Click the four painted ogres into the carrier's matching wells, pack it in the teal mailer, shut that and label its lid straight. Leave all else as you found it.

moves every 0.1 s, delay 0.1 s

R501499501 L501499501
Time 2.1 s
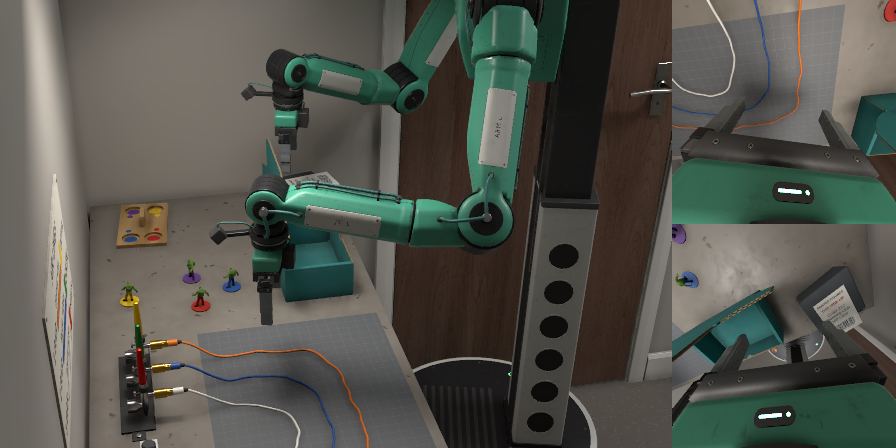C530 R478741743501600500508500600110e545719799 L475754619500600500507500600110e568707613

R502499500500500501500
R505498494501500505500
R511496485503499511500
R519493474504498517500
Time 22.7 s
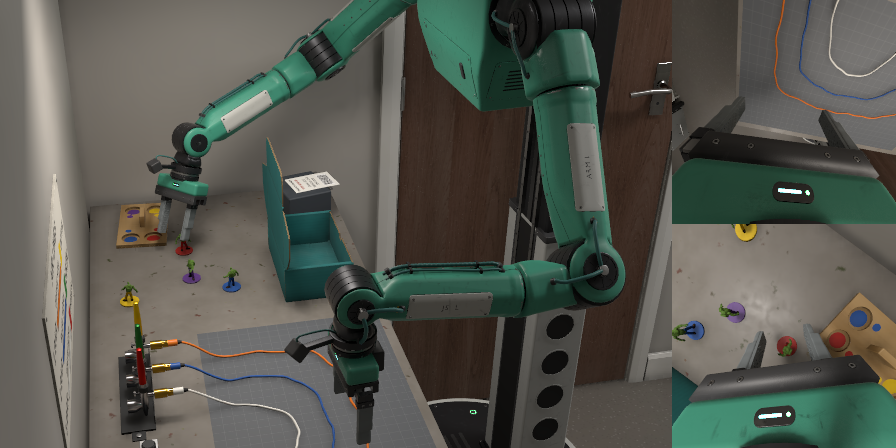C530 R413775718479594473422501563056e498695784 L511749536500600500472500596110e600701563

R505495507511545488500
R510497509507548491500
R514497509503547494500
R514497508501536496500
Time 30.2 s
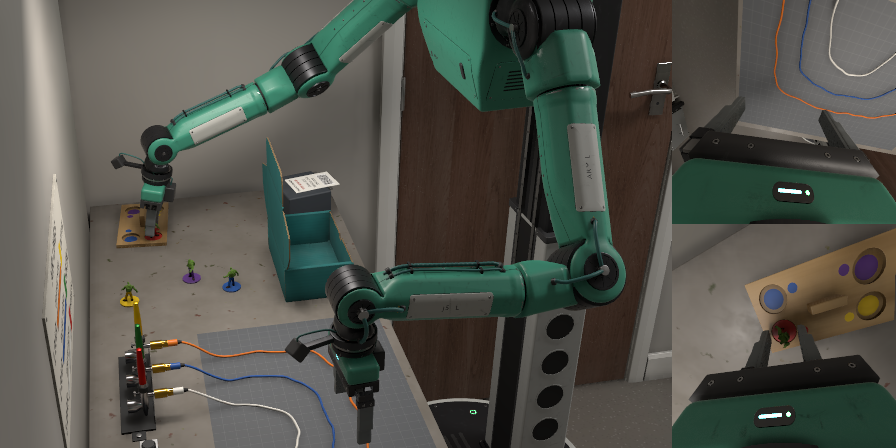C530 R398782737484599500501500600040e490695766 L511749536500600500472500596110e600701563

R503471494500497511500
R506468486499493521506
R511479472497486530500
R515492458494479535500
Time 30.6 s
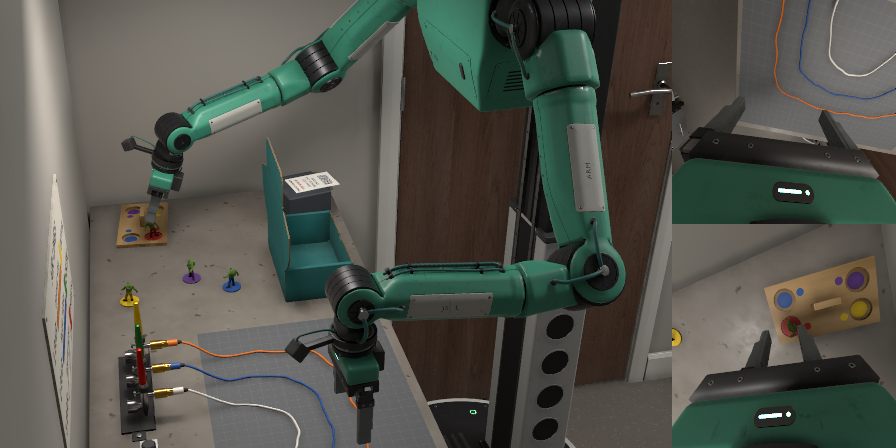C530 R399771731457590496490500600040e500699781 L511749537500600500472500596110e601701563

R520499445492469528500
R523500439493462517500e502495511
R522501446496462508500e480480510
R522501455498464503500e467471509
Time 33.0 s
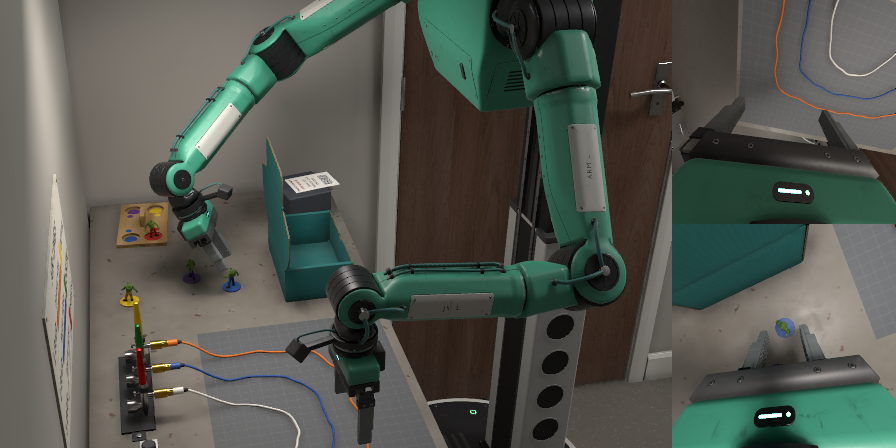C530 R446773685545589499498500400046e473679750 L511749536500600500472500596110e601701563

R504505501
R506510501
R508515502
R509517502
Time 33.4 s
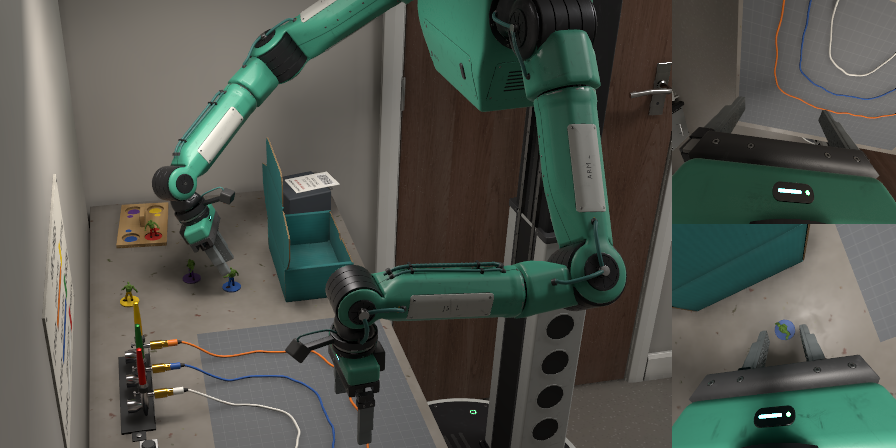C530 R448776685545589499498500400046e474681750 L511749536500600500472500596110e601701563

R509516502
R507512501500500500460
R503506502500500500460
R501501501500500501460
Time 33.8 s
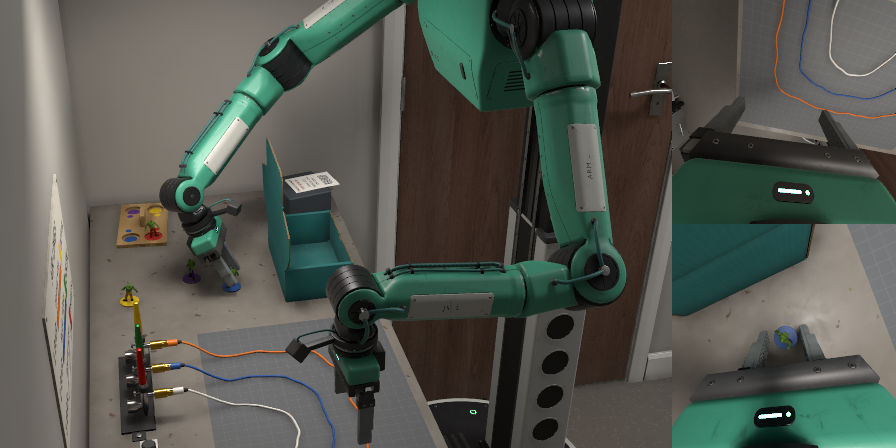C530 R451783685546589499498500400035e476684748 L511749536500600500472500596110e600701563

R501499501500500501475
R501500501500500500500
R501500501
R501498501
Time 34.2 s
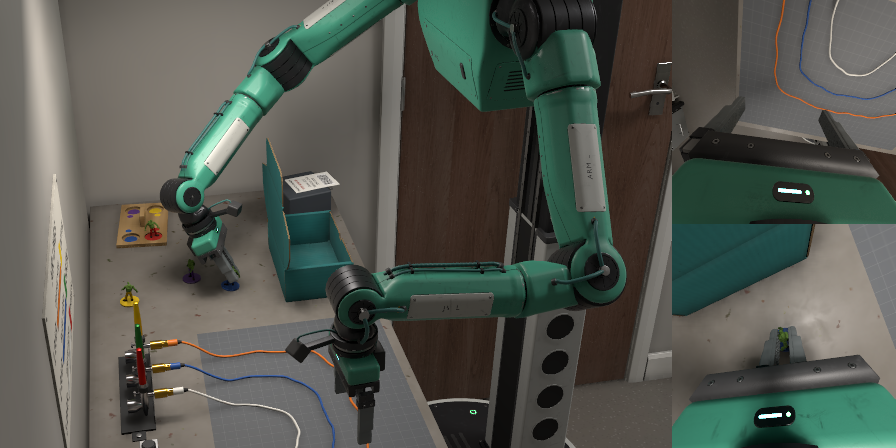C530 R451783685545589499498500400014e477684747 L511749536500600500472500596110e600701563

R500490502500502500500
R496480504500506500500
R485471510500518500500e492486527
R475467516499532500500e493486537
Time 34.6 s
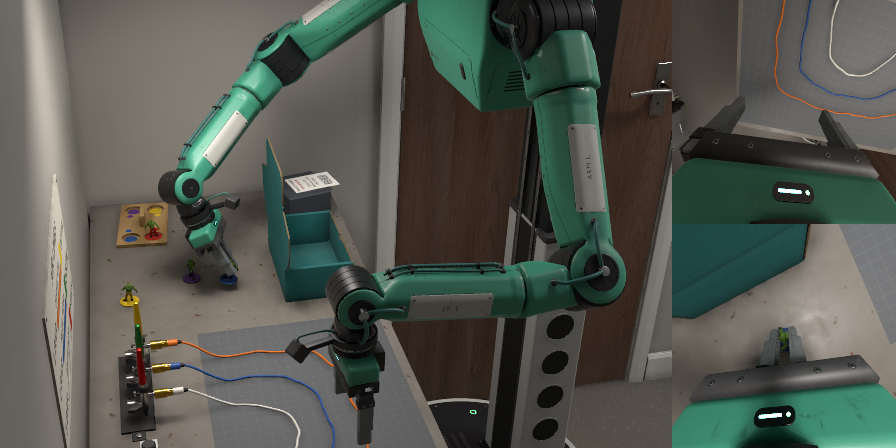C530 R448776687544589494485501401014e474681755 L511749536500600500472500596110e600701563

R465472522499543500500e499489542
R458480525499547500500e503493537
R453489528500549500500e506496531
R450496529500550500500e507498525
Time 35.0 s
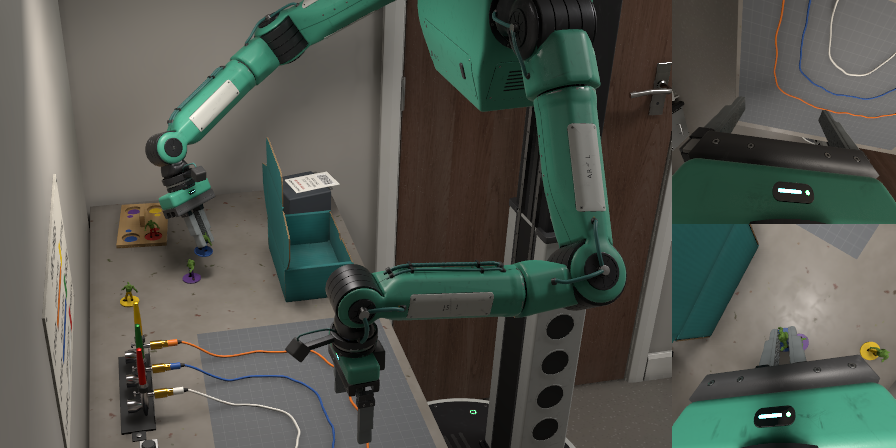C530 R432767696533589470433500426014e475677769 L511749537500600500472500596110e600701563

R448505529500549501500e506501515
R445512529501550501500e504504505
R447515532501550501500e503505500
R451515535501549501500
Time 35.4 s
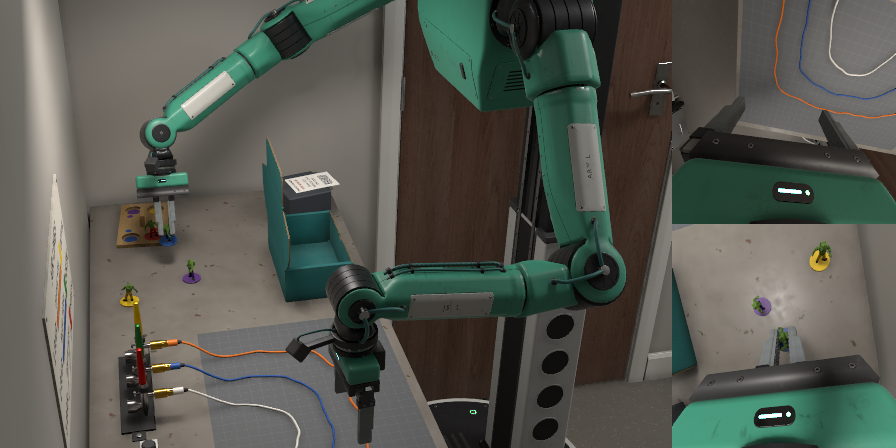C530 R407771710501590456400501501014e478678777 L511749536500600500472500596110e600701563

R457510541501548501500
R465506544500545501500
R473506542500538502500
R479509536500531502500
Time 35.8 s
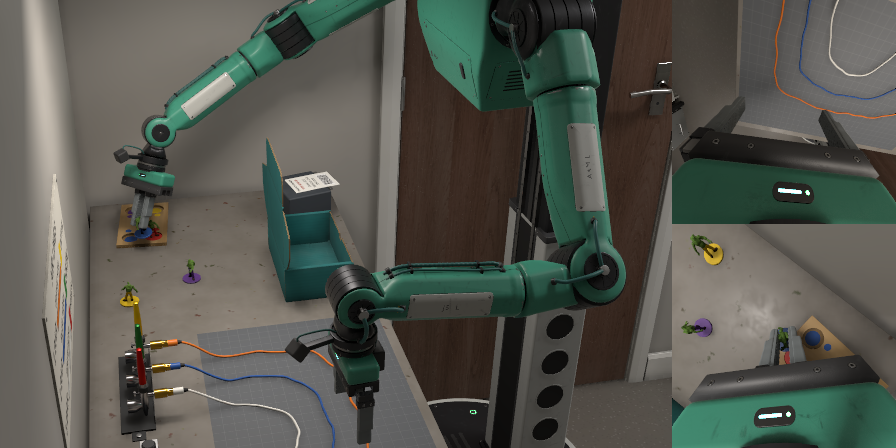C530 R391774726475590463418501557014e479678779 L511749536500600500472500596110e600701563

R486512523500521501500
R493513513500511500500
R498508505500504500500
hold
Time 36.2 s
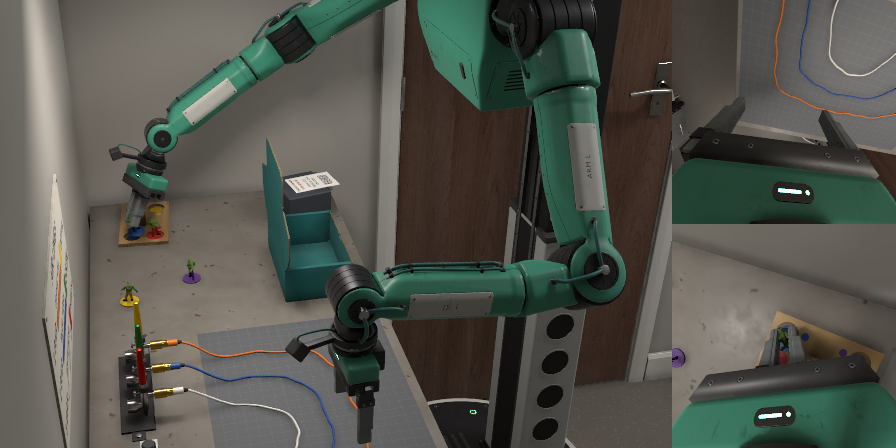C530 R386780736465589471436500577014e480680777 L510749536500600500472500596110e600701563

R502499500
hold
hold
R501499500
R500499500500500501500
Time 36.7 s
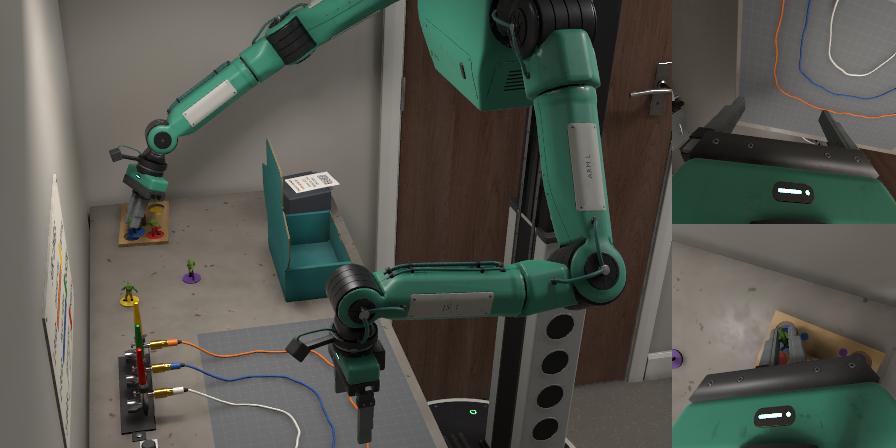C530 R386780736465589471436500577014e480680777 L511749537500600500472500596110e600701563

R498499499496500505500
R496499498492500508500
R498501500494501506500
R500501500
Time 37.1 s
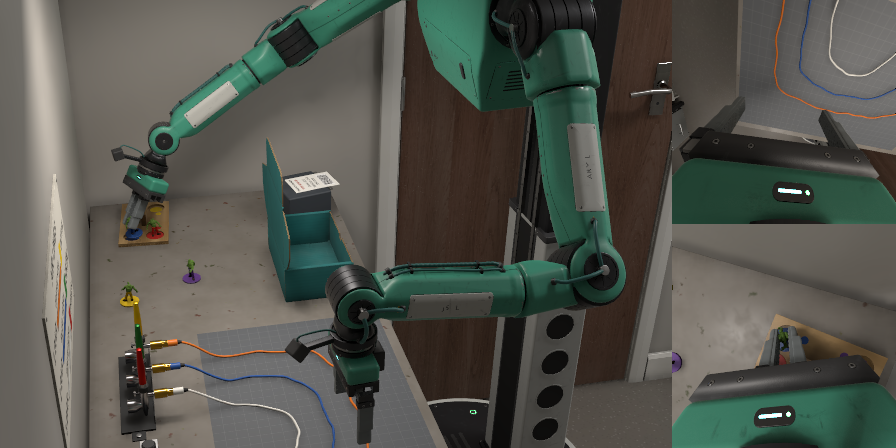C530 R384780735459584465436501577014e482683778 L511749536500600500472500596110e600701563

R501502500499500501500
R501503500
R501505500
R501507500
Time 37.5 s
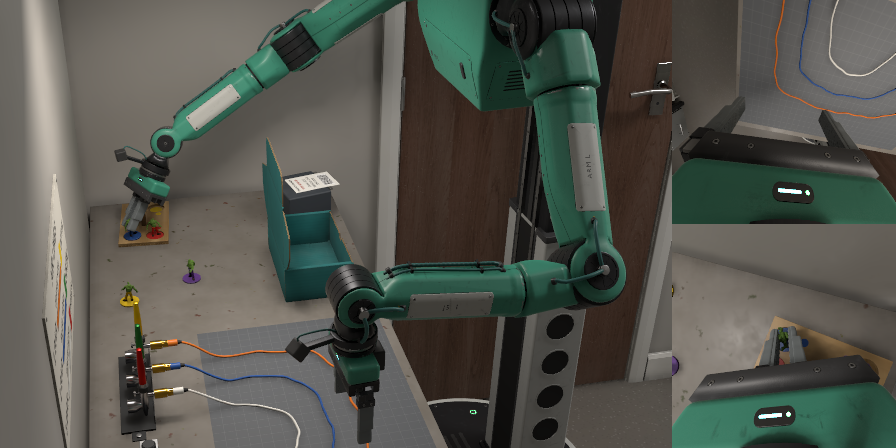C530 R384782735458583464437501577014e483684776 L511749536500600500472500596110e600701563

R502507501
R502508501501500500500
hold
hold
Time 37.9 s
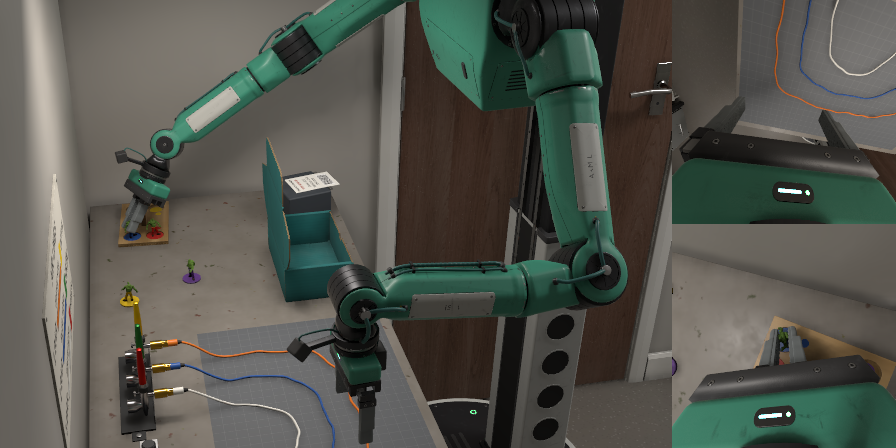C530 R384783735457583464437501577014e483686773 L511749536500600500472500596110e600701563

R501503501e497497499
R502498501
R502495501
R502493501
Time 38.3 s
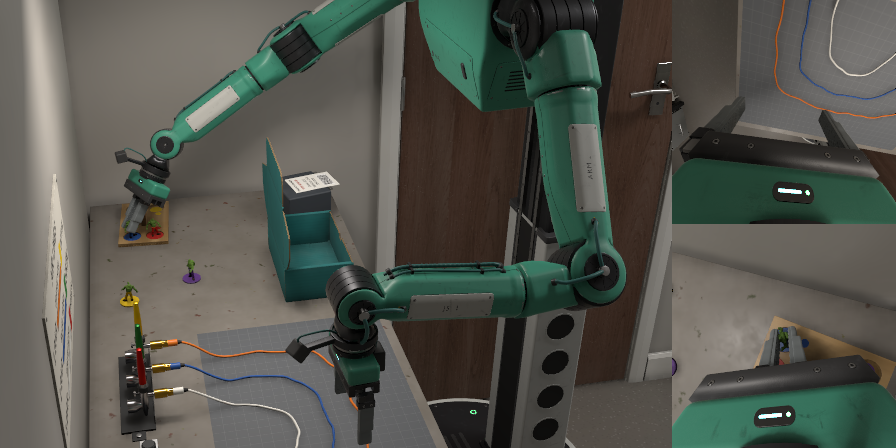C530 R384782735458583464437501578014e482684776 L510749536500600500472500596110e600702563

R502493500
hold
hold
hold
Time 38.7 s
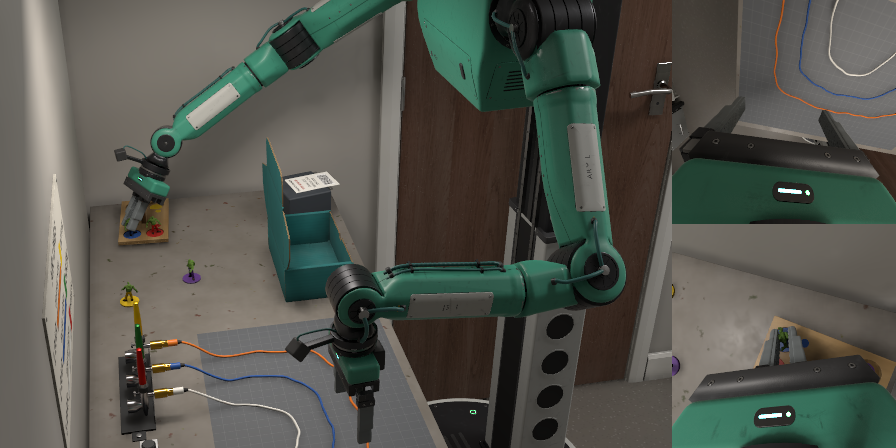C530 R384781735458583465437501577014e482683777 L511749536500600500472500596110e601701563

hold
hold
hold
R501502501
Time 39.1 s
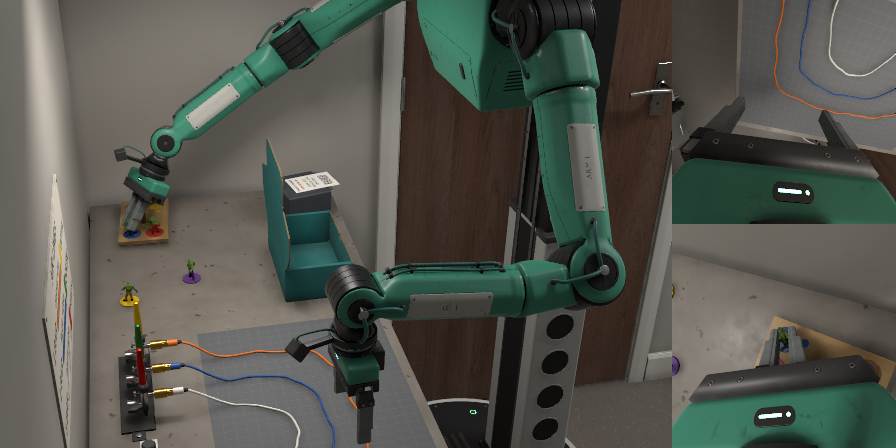C530 R384781735458583465437501577014e482683777 L510749536500600500472500596110e600701563

R501505501500500500526
R502504500
hold
hold
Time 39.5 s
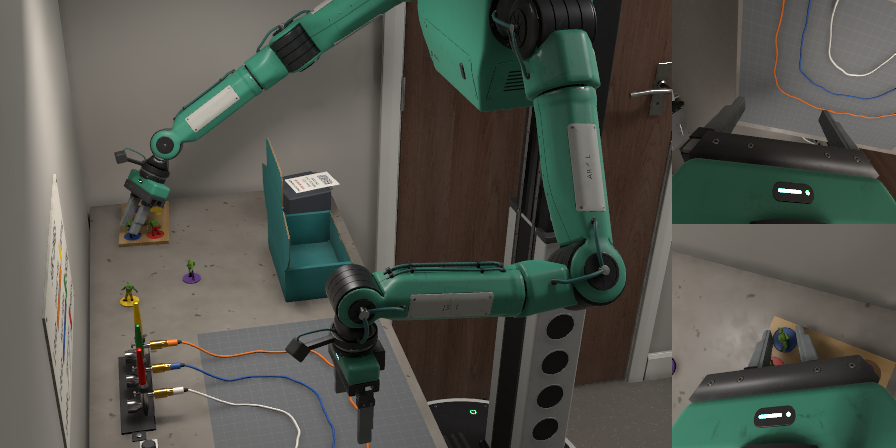C530 R384783735458583465437501577040e482685775 L511749536500600500472500596110e600701563

R501497500
R501488500
R501478497
R499473485501502499500
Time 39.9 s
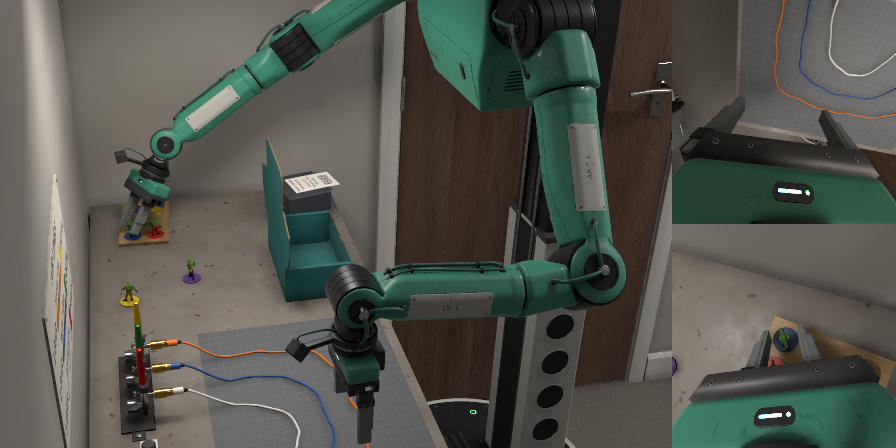C530 R384780735458583465437501577040e482682780 L511749536500600500472500596110e600701563

R499475469502504498507
R503483452502505497500
R510494442502506497500e486494472
R517496438502508498500e488497471
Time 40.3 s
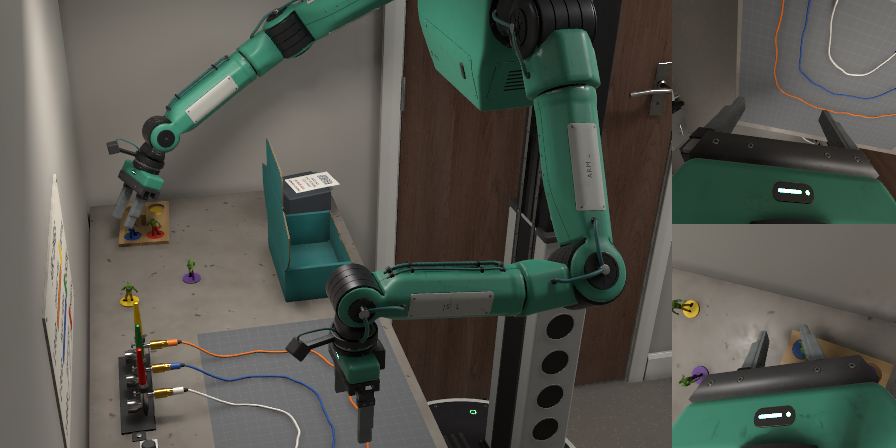C530 R384772723458585469440500580047e478677778 L511749537500600500472500596110e600701563

R522495441501511498500e491502472
R522500443501517497500
R520505443502523497500
R521505445502524498500
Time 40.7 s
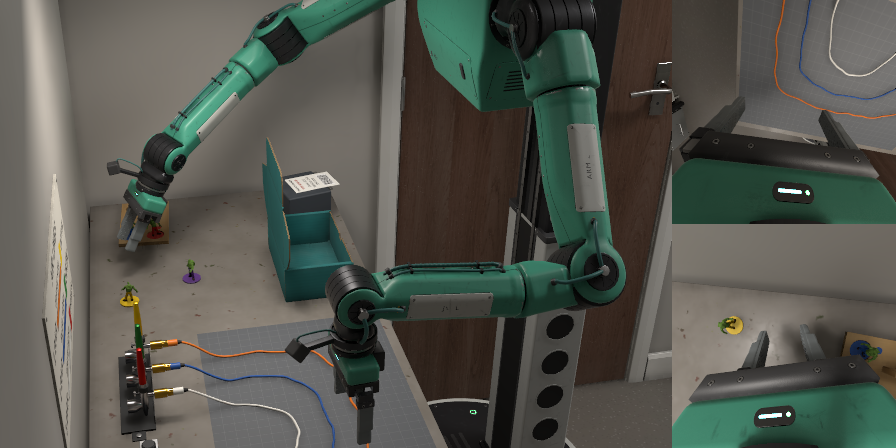C530 R392772693456588480459500591047e474680760 L511749537500600500472500596110e601701563

R523502449500522500500
R519501462500516501500e504507462
R512501477500510500500
R504500490
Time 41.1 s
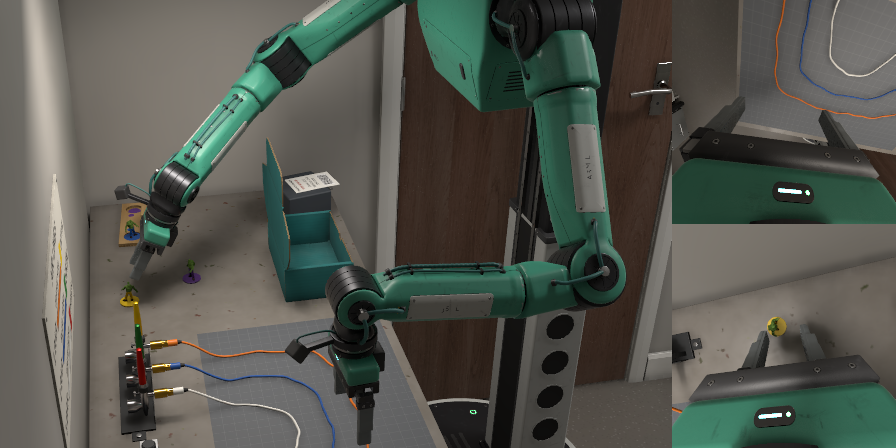C530 R400773675454588493484499599047e476683746 L511749536500600500472500596110e600701563

R503501498500501500500
R501499502
hold
hold
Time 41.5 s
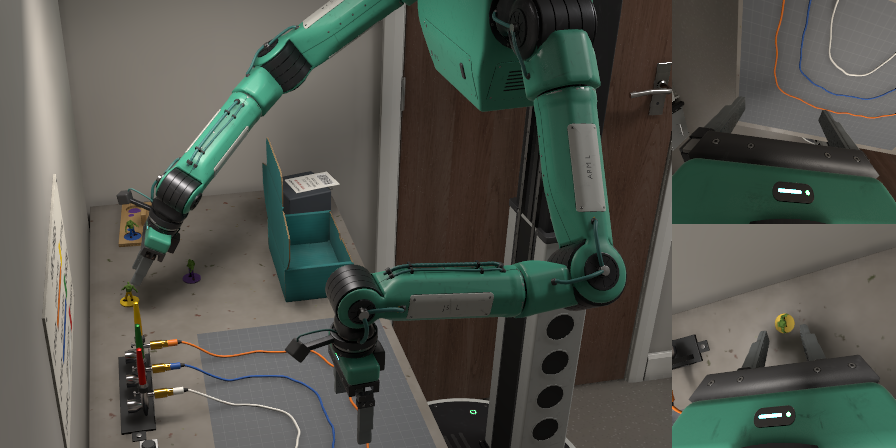C530 R401773672453588495488499599047e476684743 L511749536500600500472500596110e601701563

hold
R498504500
R495510499
R492514498
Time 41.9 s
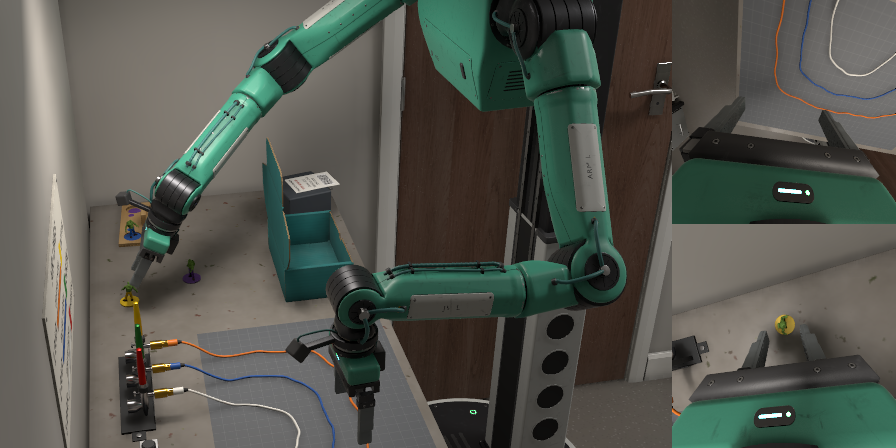C530 R400776672453588495488499599047e477684740 L511749536500600500472500596110e601701563

R490516498
R492515498
R494511499499500501460
R497504500499500501460
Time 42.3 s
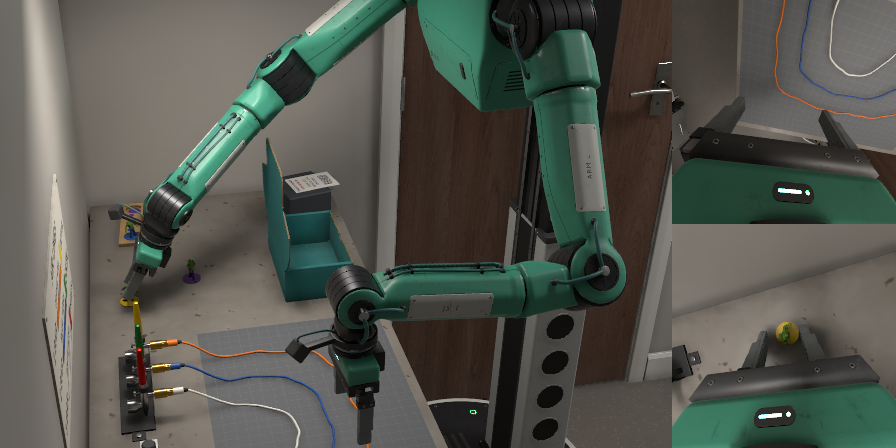C530 R396783670453588495488500599043e479686729 L511749536500600500472500596110e601701563

R500500502500500500460
R502499502500500500479
R501497502
R501490505500501500500
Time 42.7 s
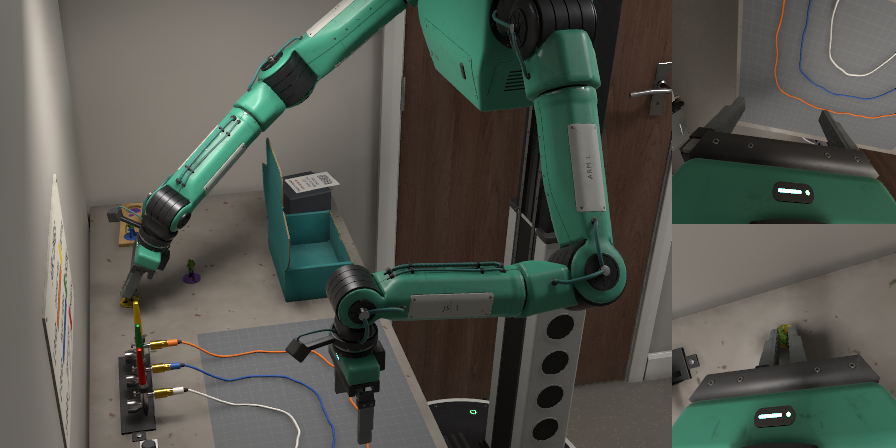C530 R396783670453588495488500599014e480686728 L511749536500600500472500596110e601701563

R501482511500503500500
R501478530500507500500
R500479548500511500500e491493551
R499485561500514500500e494493551
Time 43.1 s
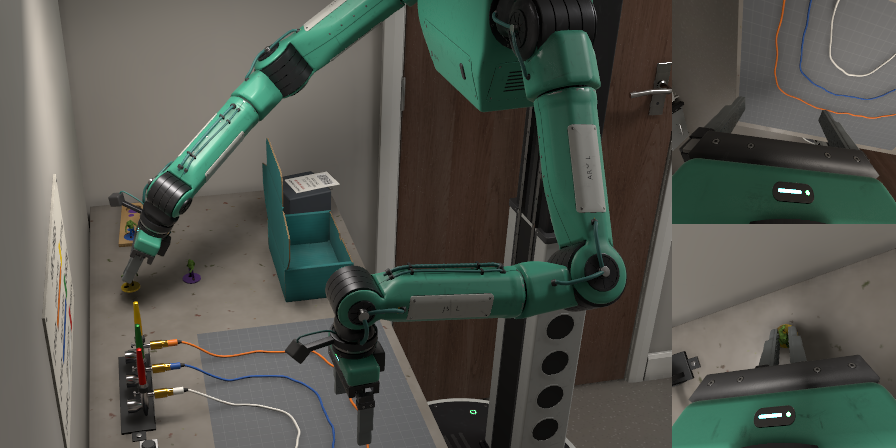C530 R395776679453588499496499600014e477684739 L511749536500600500472500596110e601701563

R499491564500515500500e500496545
R499494564500516501500e504497542
R500493564500518501500e505496539
R502490565500520501500e506495537
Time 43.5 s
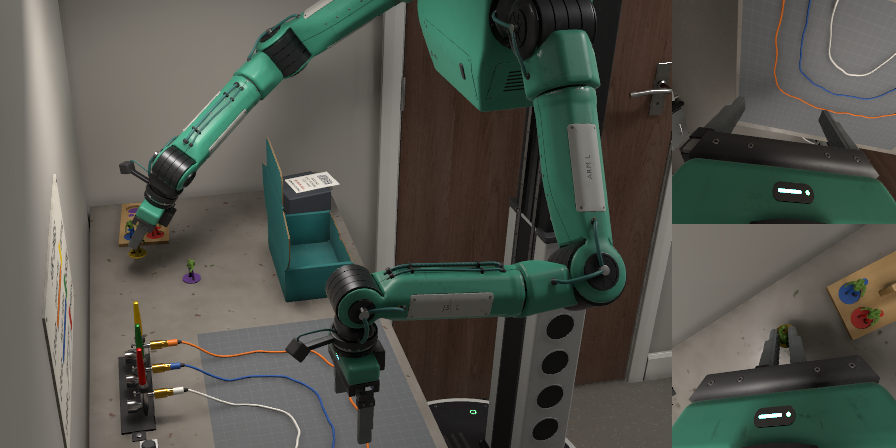C530 R395771709453588511523500597014e477682766 L511749536500600500472500596110e601701563

R504488565500522501500e507494535
R505490565500525500500e507495530
R504493565500526500500e507496524
R502497564500525500500e506496519
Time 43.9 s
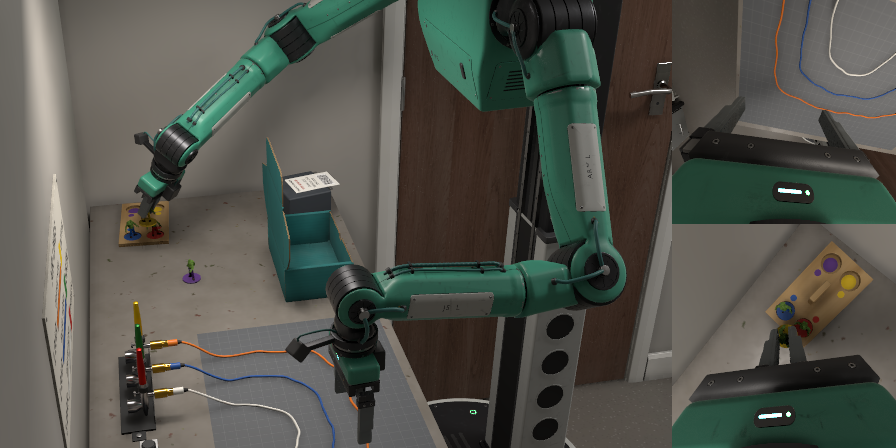C530 R396767737459587527555501583014e481679780 L511749537500600500472500596110e600701563

R501501562500521499500e505497516
R499506558500516499500e505499513
R498509550499511499500e504500508
R497516539499507500500e503503500
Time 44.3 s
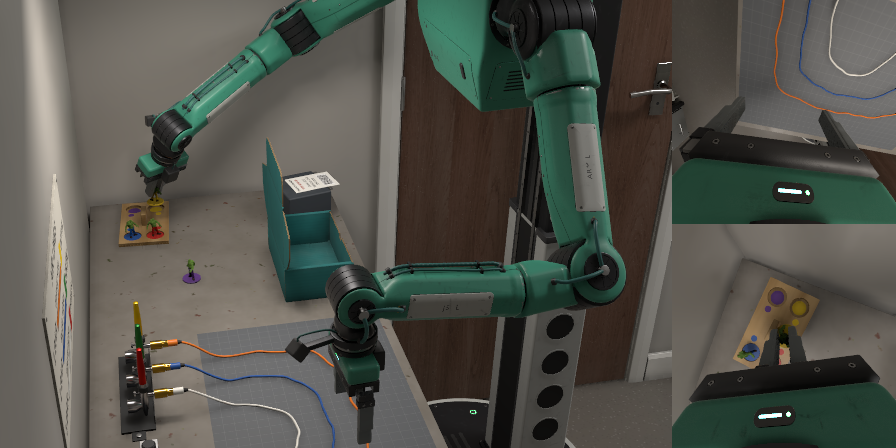C530 R396770762469588535575500567014e483678787 L511749537500600500472500596110e600701563

R498521528499504500500
R500520514
R500514505500501500500
R501508501
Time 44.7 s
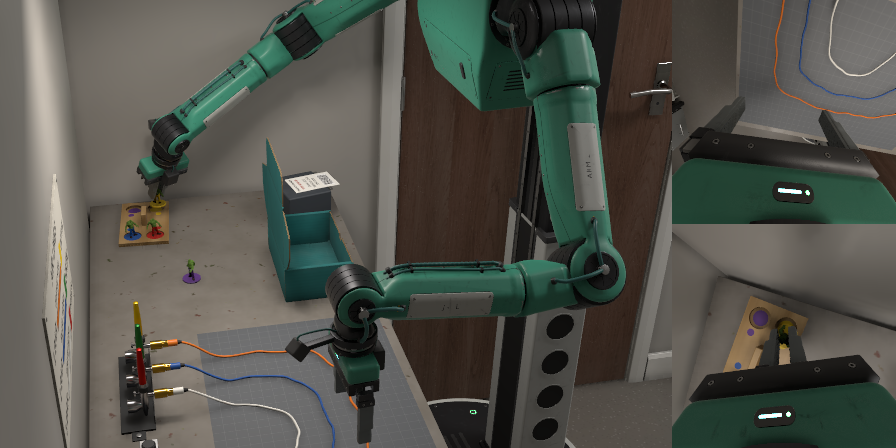C530 R395779770470589536577500563014e484681784 L511749537500600500472500596110e600701563

R501502500
hold
hold
hold
R497500504501500500500
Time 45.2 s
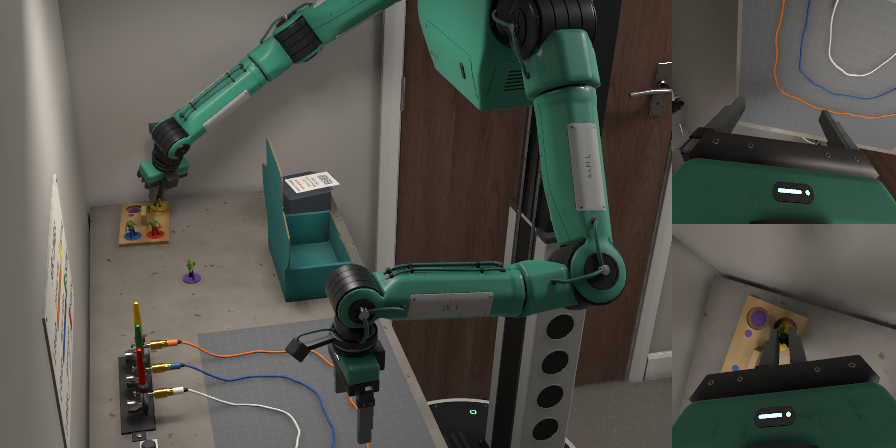C530 R395780770470588536577500563014e484682783 L511749537500600500472500596110e600701563

R495501508502500501500
R496501506
hold
R501500501
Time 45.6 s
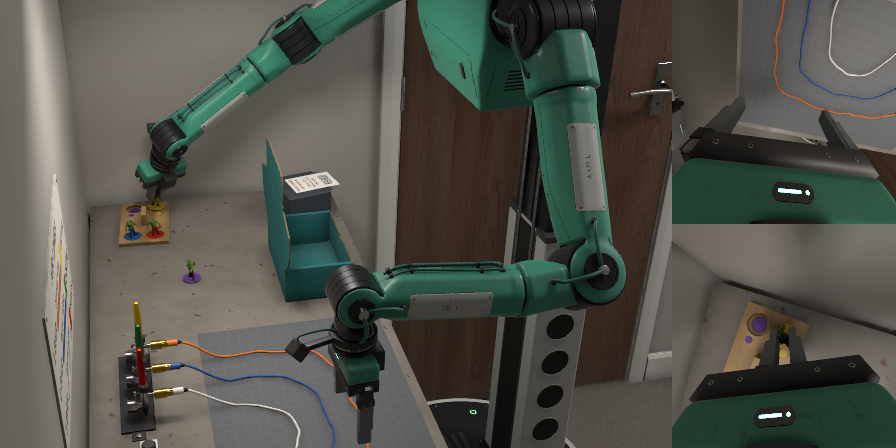C530 R393780772470588537577500563014e483682781 L511749536500600500472500596110e600701563

R501501501
R501503500
R501504499
R501506500
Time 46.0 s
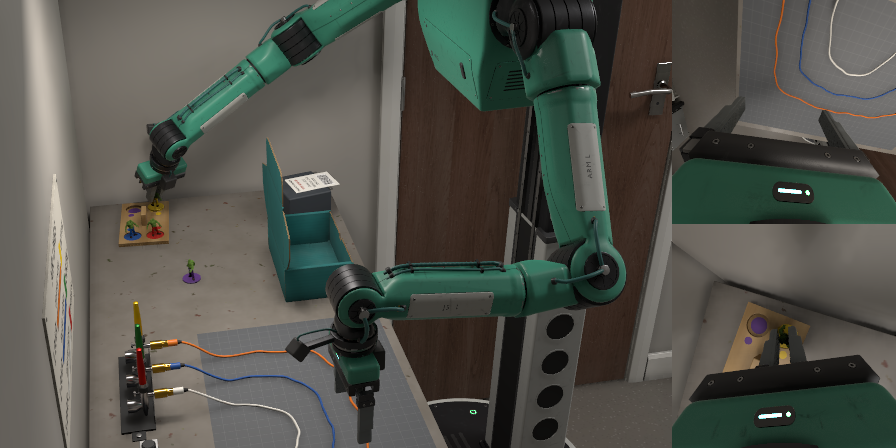C530 R393781772470588538577500563014e483683780 L511749537500600500472500596110e600701563

R501507501
R501508501
R501510501
hold
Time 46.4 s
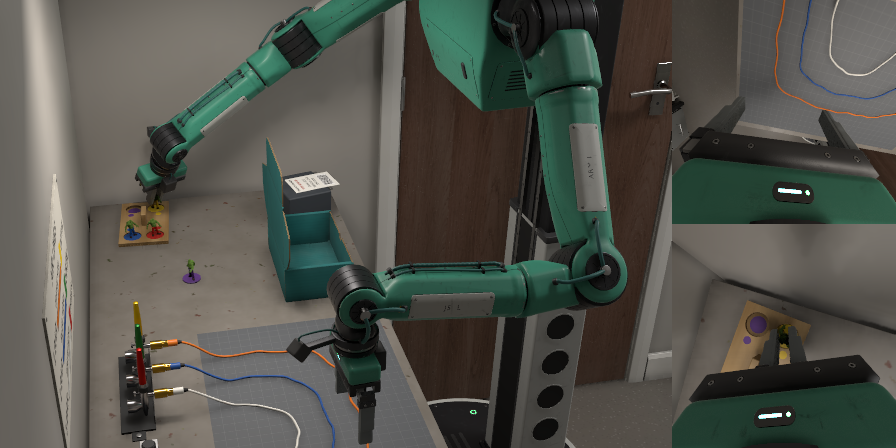C530 R393782772469587538578499563014e483683778 L511749536500600500472500596110e600701563

hold
R501505501
R501499501
R501496501
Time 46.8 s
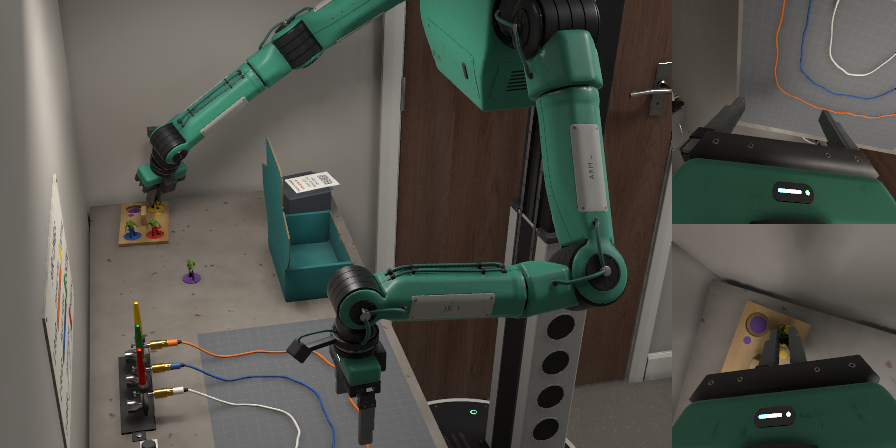C530 R393782772470587538578499563014e483683779 L511749536500600500472500596110e600701563

R502494501
hold
R502496501
hold
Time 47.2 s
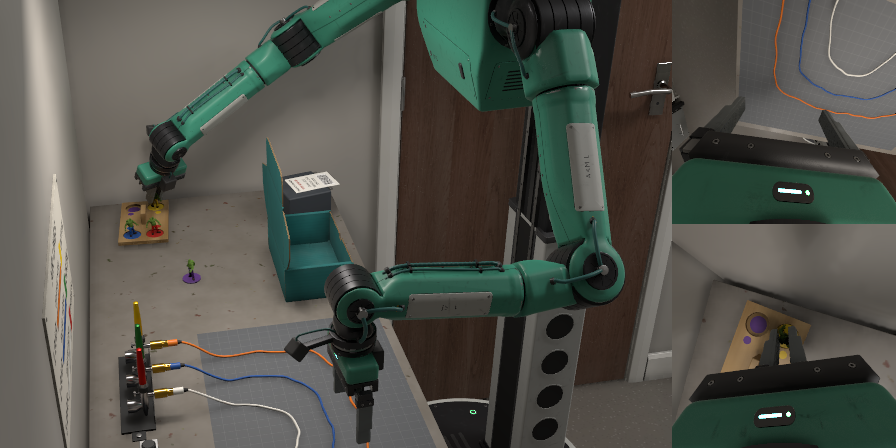C530 R393781772470588538577499563014e483683781 L511749537500600500472500596110e601701563

hold
hold
hold
hold
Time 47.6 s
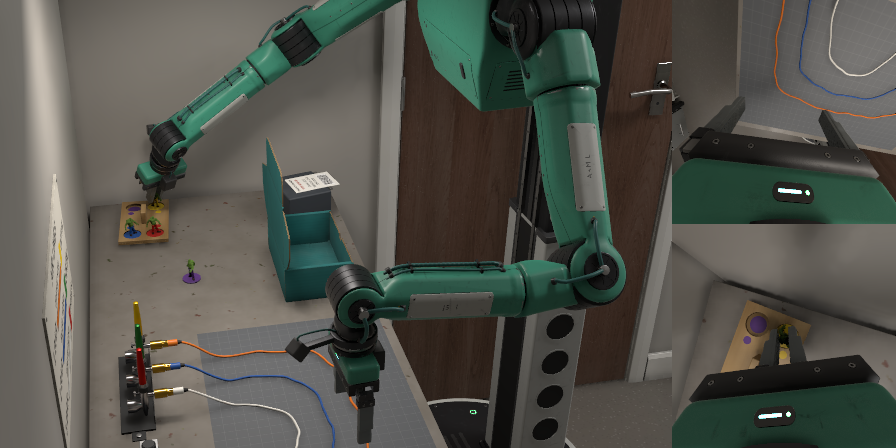C530 R393781772470588538577499563014e483683780 L511749536500600500472500596110e600701563

R501502500 L500499511500502501460
R501506500500500500526 L499500524499505502460
L497502542499508503460
R502500501 L495502557499510504478
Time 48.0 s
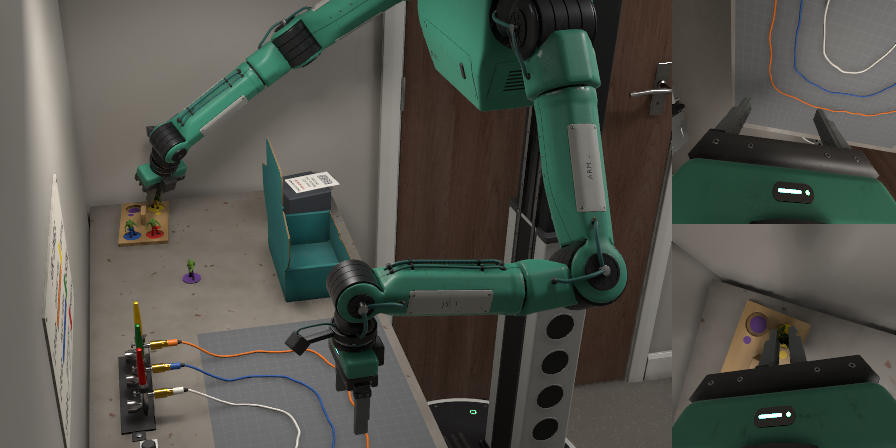C530 R393783772470587538578499563031e483683779 L510749543498600499477500597072e603703566

R502490501 L494502565499511505500
R500480498499497500500 L494502567500511506500
R493473484499486499500e496485515 L494503566500511505500
R486472467498474498506e493484509 L494503567500511505500
